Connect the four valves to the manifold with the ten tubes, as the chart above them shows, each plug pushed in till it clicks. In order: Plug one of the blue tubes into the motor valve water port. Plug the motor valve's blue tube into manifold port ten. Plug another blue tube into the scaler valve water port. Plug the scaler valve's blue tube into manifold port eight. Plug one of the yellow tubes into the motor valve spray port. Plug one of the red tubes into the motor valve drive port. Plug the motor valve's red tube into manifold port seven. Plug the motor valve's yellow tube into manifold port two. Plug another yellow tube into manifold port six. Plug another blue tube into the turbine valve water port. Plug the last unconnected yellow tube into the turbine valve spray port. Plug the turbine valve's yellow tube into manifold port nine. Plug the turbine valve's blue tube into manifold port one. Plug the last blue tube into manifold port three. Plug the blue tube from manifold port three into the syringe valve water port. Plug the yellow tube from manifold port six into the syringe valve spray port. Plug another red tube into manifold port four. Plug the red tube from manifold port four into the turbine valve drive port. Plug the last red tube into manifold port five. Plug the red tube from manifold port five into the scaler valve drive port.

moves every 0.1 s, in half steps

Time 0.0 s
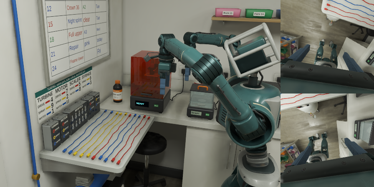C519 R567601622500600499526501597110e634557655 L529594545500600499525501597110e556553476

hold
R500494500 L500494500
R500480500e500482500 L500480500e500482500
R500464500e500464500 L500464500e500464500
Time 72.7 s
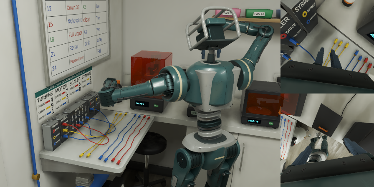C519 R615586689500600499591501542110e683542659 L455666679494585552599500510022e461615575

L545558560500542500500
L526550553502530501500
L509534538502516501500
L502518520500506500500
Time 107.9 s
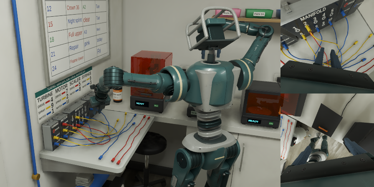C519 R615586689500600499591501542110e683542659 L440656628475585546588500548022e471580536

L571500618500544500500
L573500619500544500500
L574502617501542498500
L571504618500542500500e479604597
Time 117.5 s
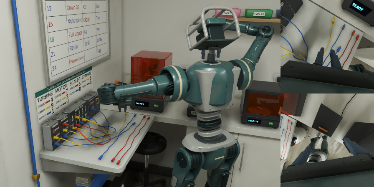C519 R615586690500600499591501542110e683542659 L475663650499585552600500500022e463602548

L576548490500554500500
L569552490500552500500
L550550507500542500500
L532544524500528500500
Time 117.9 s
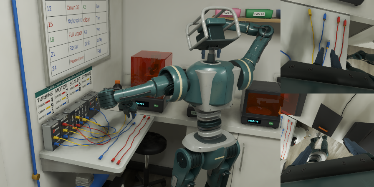C519 R615586689500600499591501542110e683542659 L489673649517585549594501465022e463608551

L518528525500514500500
L506512513
hold
L500500500
hold
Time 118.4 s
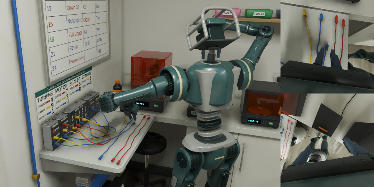C519 R615586689500600499591501542110e683542659 L491677653520585548591501459022e463614555

hold
L504522512498500499500e500516516
L506542520
L506546518
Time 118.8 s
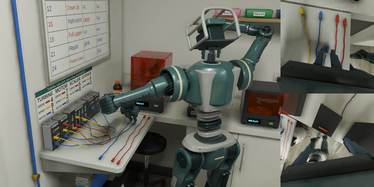C519 R615586689500600499591501542110e683542659 L492682655521586547591500459022e464617557

L503540507500502500500
L502528501
L498516499
hold
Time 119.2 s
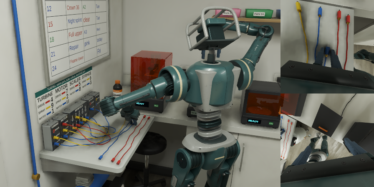C519 R615586689500600499591501542110e683542659 L493688656521585547591500459022e464621559

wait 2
L500502500
L500500500500498500478
hold
L500500500500500500500
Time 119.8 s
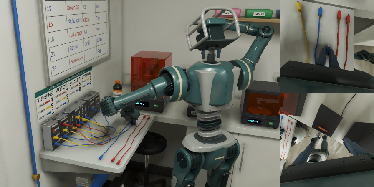C519 R615586689500600499591501542110e683542659 L492688656521585548591500459013e464621559

hold
L498496499
L497470498500494500500
L492440498500486500500
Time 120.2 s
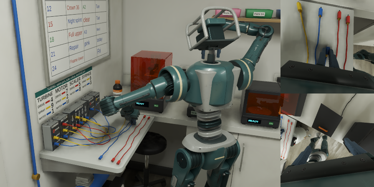C519 R615586690500600499591501542110e683542659 L492685656520585548592500460012e464619558

L472416488500470500500
L453406476500454500500
L443400470500446500500
L439402470500444500500
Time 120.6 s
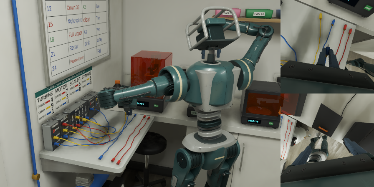C519 R615586689500600499591501542110e683542659 L484666651506585552599500489012e463606551

L428410464500444500500
L420426459500444500500
L409452450500444500500
L399474446500444500500
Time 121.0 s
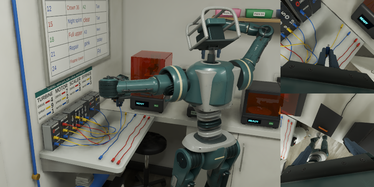C519 R615586689500600499591501542110e683542659 L467650642485585550596500530012e466590541

L394492443500442500500
L393500442500442500500
L393506442500444500500
L394512443500446500500e505496496
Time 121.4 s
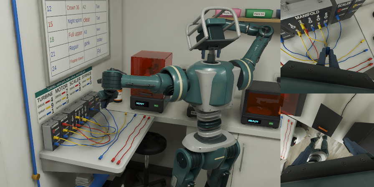C519 R615586689500600499591501542110e683542659 L445650630467586540575498566012e470581537

L398524448499444502500
L399536451499444502500
L407548457499448502500
L416552465500452500500
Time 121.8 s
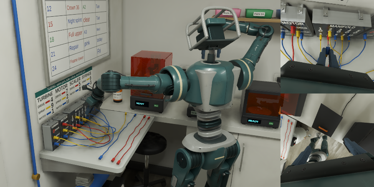C519 R615586689500600499591501542110e683542659 L426656621455586525547499588012e468585538

L439552484500468500500
L459550498
L478532505499498502500
L488510504
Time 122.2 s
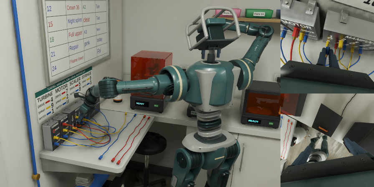C519 R615586690500600499591501542110e683542659 L413667618452586516530498595012e465593543

hold
L499498502
L499500502
hold
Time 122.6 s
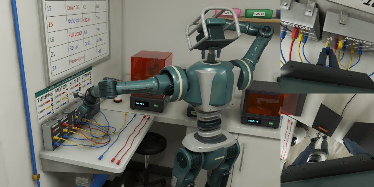C519 R615586689500600499591501542110e683542659 L412667618451586516530499595012e465593543

hold
L491500504
L481502507
L479502508501500498500
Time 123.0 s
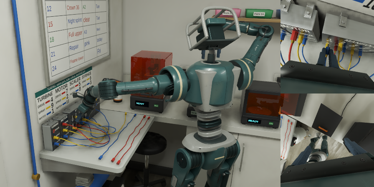C519 R615586689500600499591501542110e683542659 L411667619451586516530499595012e465595544

L480500506
L481498507500500500500
L481500507
L477502507
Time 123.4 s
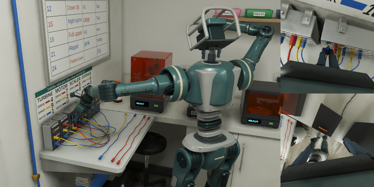C519 R615586689500600499591501542110e683542659 L407667620452586516529499596012e464598546

L474502508
L476502509
hold
hold
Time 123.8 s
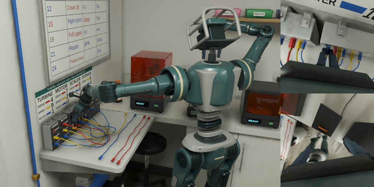C519 R615586689499600499591501542110e683542659 L406667620453587516529499596012e464599547

L493502503
L503502499
L504500500
L504500500
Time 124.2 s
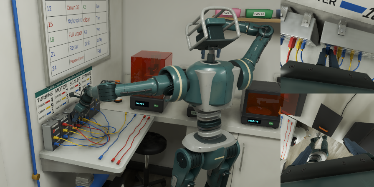C519 R614586690500600499591501542110e683542659 L406667620452586516529498596012e464598546

hold
hold
L504500500500500500510
hold
hold
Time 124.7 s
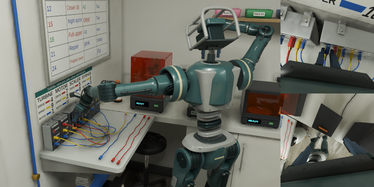C519 R614586690500600499591501542110e683542659 L407667620451586516529498596017e464598546

hold
L504498498
L519478493500498500500
L537460481500490500500
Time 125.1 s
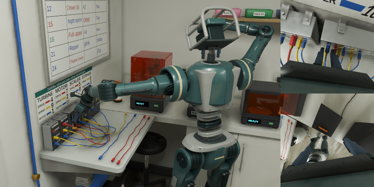C519 R615586690500600499591501542110e683542659 L408666620451586516529498596022e465596545

L553460459500472500500
L561472441500454500500
L562486428500444500500
L561494422498444499500
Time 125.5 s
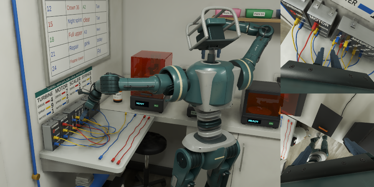C519 R615586689500600499591501542110e683542659 L421659609449586502501498600022e468586539

L559500419498444499500
L556504419501444498500
L554510418501442498500
L552512417498442499500
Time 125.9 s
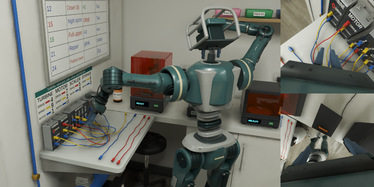C519 R615586689500600499591501542110e683542659 L433659592453587482461498592022e472578535

L552514414498442499500
L552516417500444500500
L553526424500446500500e513490487
L554538430498444499500
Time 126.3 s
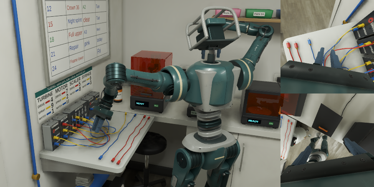C519 R615586689500600499591501542110e683542659 L444664574465587465427498569022e475573532

L554550437498444499500
L552556445500446500500
L534554448500458500500
L510544452500472500500
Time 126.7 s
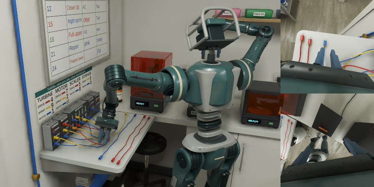C519 R615586690500600499591501542110e683542659 L454675562481587454407499537022e474575533

L501528468501486498500
L499512486
L499502495500500500500
L498500499
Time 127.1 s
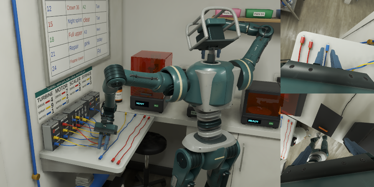C519 R615586689500600499591501542110e683542659 L454679557484587454405499531022e474575533

hold
hold
L495520490500498500500
L489540479500496500500
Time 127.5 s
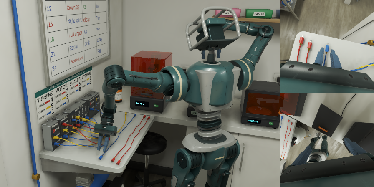C519 R615586690500600499591501542110e683542659 L453681556485587453405499530022e473576533

L491546480
L496540491
L499526497
L500516500
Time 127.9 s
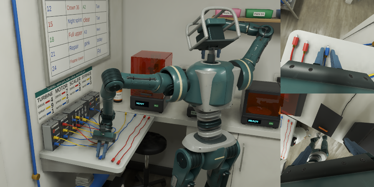C519 R615586690500600499591501542110e683542659 L452689554485587453404499529022e471581535

hold
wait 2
L500502500
L500500500501500498478
hold
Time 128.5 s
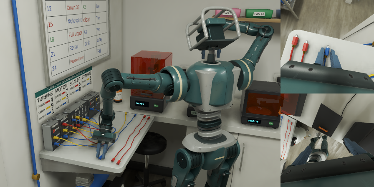C519 R615586689500600499591501542110e683542659 L452689554485587453404500530016e471581536

L500500500500500500500
hold
L500496500
L501470503500504500500
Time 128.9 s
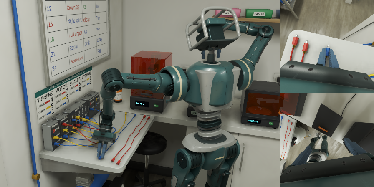C519 R615586689500600499591501542110e683542659 L452688554485587453405500530012e471581536

L498440508500510500500
L492418528500526500500
L486406550500542500500
L481398563500550500500
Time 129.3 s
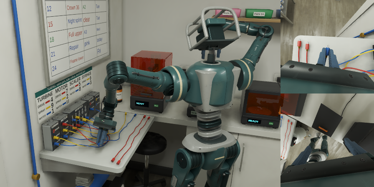C519 R615586689500600499591501542110e683542659 L450670562474587458414499551012e476571532

L478400566500550500500
L475408576500552500500
L471420587500554500500
L466448603500554500500
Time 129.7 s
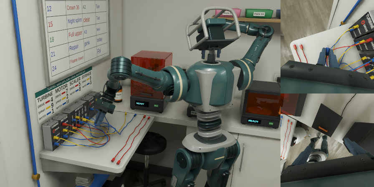C519 R615586689500600499591501542110e683542659 L444651578460587471439498579012e480566530

L461474619500556500500e457556525
L458494627500556500500
L457500626499556502500
L459508622499556502500
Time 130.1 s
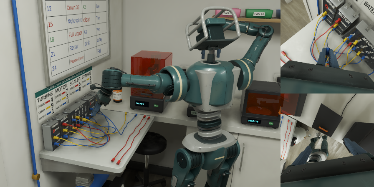C519 R615586689500600499591501542110e683542659 L436649604451587488476499597012e470580537

L458516620502554501500
L458530612502552501500
L457540605502550501500
L459548595502548501500
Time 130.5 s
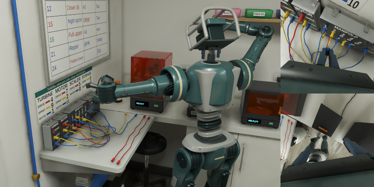C519 R615586689500600499591501542110e683542659 L427656627450586507513499599012e464599547

L460552581502544501500
L465554554502530501500
L470550526
L477532507
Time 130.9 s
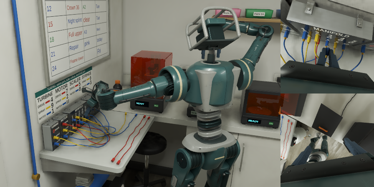C519 R615586690500600499591501542110e683542659 L420666637452586516530498596012e463611554

L485512502
hold
hold
hold
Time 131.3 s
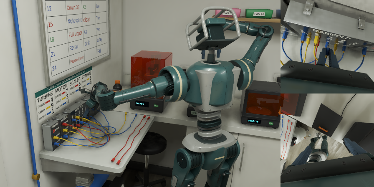C519 R615586690500600499591501542110e683542659 L418666637452586517529498596012e463612555

L487500502
L479502504
L478502505
L480500506499500502500
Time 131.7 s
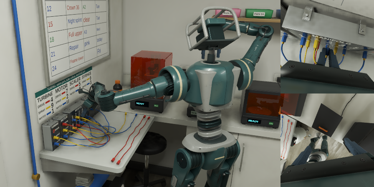C519 R615586690500600499591501542110e683542659 L415667638452586516529498596012e463613557

L481498507
L482500506
L478502505
L476502504
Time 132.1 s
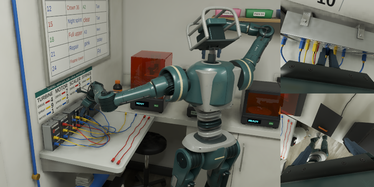C519 R615586689499600499591501542110e683542659 L412666639452586516529499596012e463615559

L478502505
hold
L487502502
hold
hold
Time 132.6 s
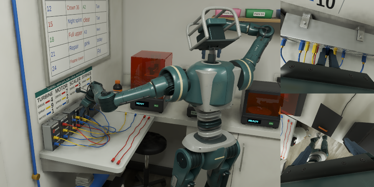C519 R615586689500600499591501542110e683542659 L411666639452586516530499596012e463615560

L496502500
L502502497
L504502498
L504502498500500500500
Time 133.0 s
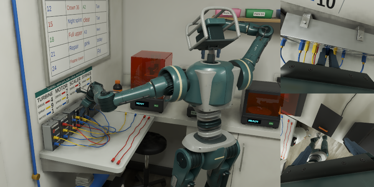C519 R614586690500600499591501542110e683542659 L411667639451585516530499596012e462615559

hold
hold
L504502498498500499510
hold
hold
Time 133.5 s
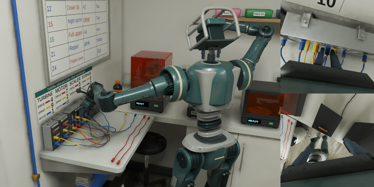C519 R615586690500600499591501542110e683542659 L412667639451586516530499595020e463615559

hold
L504496500
L521476496501504498500
L543456495500510500500
